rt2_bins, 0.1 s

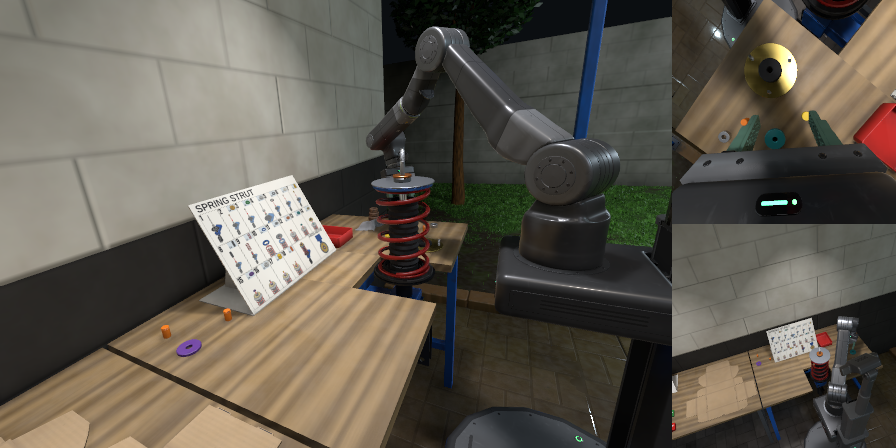R 498 -330 138, -22 24 -95, 73 68 0, 70. Base. Camera 165 751 418, 47 -83 -30, -88 -47 -8

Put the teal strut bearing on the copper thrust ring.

0 132 115 116 126 126 134 93 128 128 128
